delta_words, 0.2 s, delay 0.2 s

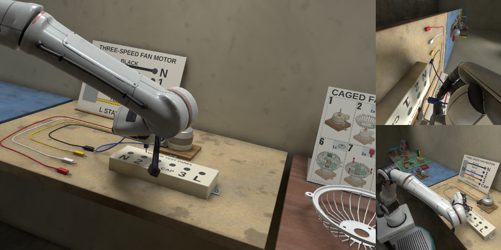R -63 351 862, 29 54 79, -94 0 35, 0, tips 24 53 154, 26 81 156, 9 65 88, -15 61 78, -32 60 71. Base. Camera 444, 4 33 94, 99 -13 0

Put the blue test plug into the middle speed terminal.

R left 2 down 3 near 1 open 1t502508496i501492496m500499501r499500500l501500501 B500500500
